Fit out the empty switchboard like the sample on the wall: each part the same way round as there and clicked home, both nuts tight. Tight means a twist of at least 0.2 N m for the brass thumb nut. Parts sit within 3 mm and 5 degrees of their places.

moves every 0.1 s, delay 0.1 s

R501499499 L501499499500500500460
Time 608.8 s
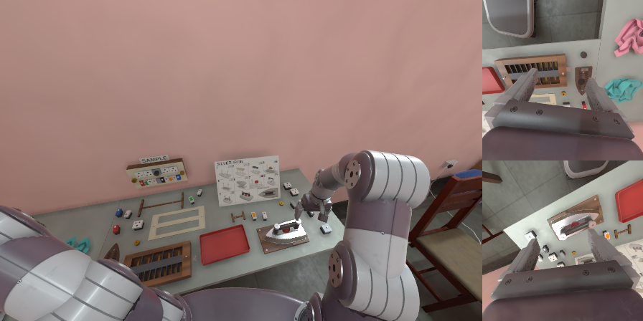C539 R569658346500600499400500503094e557550300 L368667294501600499400501504094e411558278

L504503509500504500460
L509508526500511500462
L514514541500517500500
L517517551501520500500
L518519555501522500500
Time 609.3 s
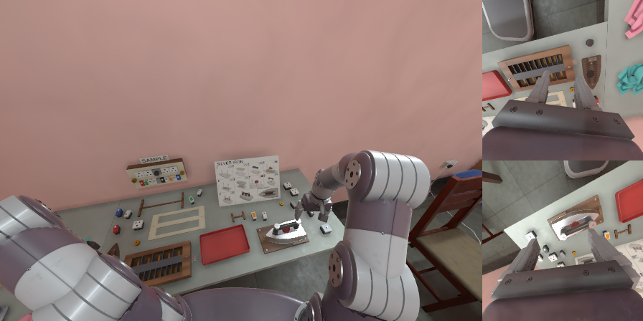C539 R569658346500600499400500503094e557550300 L372672307501600499402501522047e411561284

L519519555501523500500
L519519556501523500500
L519519556501523500500
L519519556501523500500
L519519555502522500500
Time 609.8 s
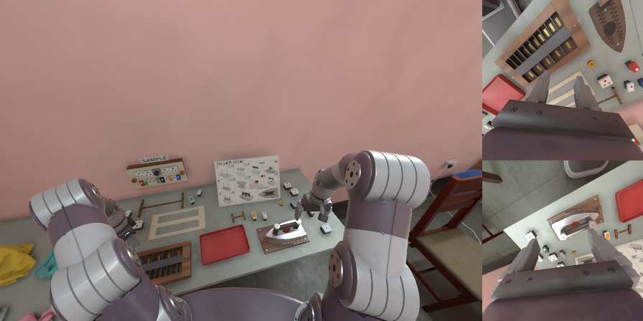C539 R569658346500600499400500503094e557550300 L381682336501600498420502559047e412571303

L519519555502523500500
L519520555501523501500
L519521555501523501500
L519523555502524500500
R500500499 L517527548502524500500
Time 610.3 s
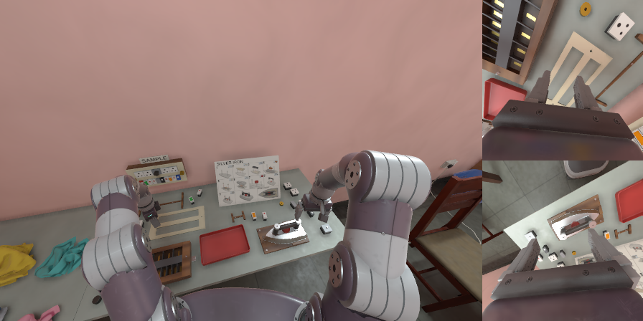C539 R569658346500600499400500503094e557550300 L391694365500600498451502587047e416586321

L513531539501522500500
L509531526501516500500
L504529511
L501520502502502500500
L500508499
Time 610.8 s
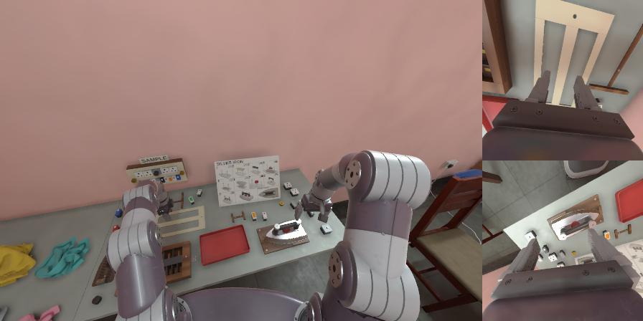C539 R569658345500600499400500503094e557550299 L396710380500600498477502597047e419607331

hold
hold
L500499499
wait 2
L500498498
hold
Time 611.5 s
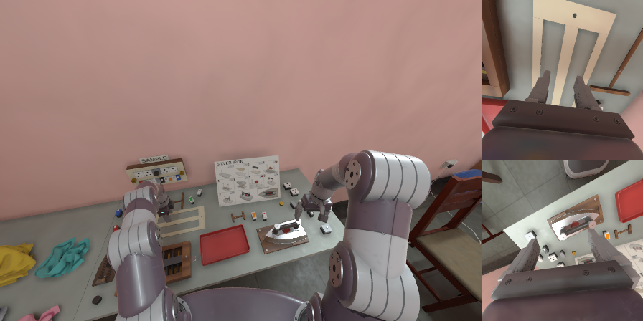C539 R569658345500600499400500503094e557550299 L396711380500600500477500597047e419609332

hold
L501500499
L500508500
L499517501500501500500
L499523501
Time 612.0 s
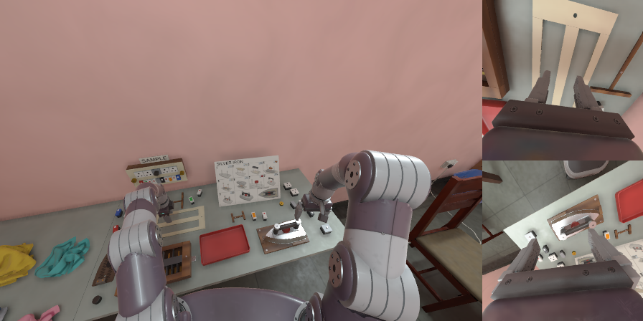C539 R569658345500600499400500503094e557550300 L396713380500600499477501597047e419610332

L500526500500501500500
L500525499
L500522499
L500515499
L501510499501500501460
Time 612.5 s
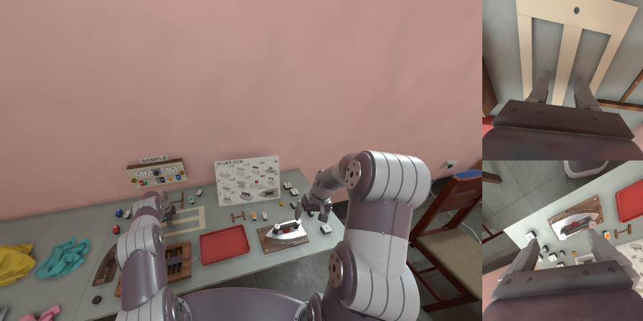C539 R569658345500600499400500503094e557550299 L396727380500600499478501598047e418625332

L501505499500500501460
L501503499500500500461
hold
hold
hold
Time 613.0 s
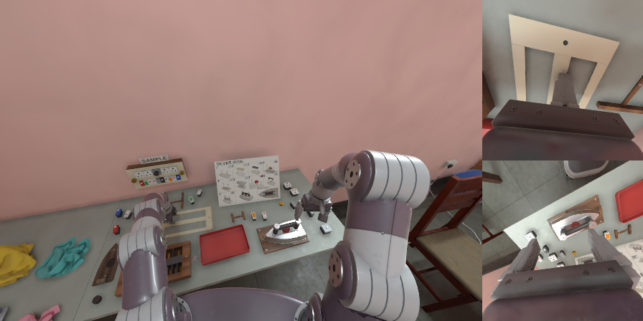C539 R569658346500600499400500503094e557550300 L395728381500600499478501598000e418626333

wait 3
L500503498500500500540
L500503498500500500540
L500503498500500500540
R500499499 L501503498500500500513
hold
